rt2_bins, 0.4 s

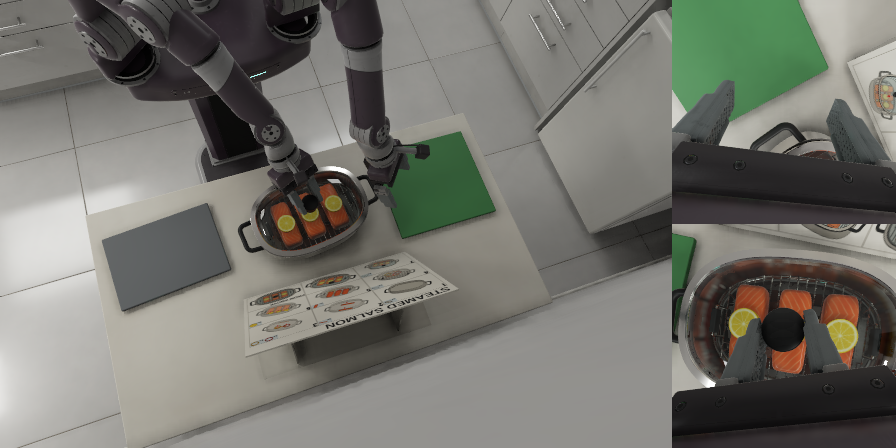R 454 92 125, 52 22 -82, 37 -93 -2, 39. L 483 300 139, 27 33 -90, 77 -64 -1, 94. Base. Camera 818 -42 1128, -28 16 -95, 35 94 6

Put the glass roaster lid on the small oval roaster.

0 128 128 125 127 128 128 89 128 128 128 128 128 128 0 128 128 128
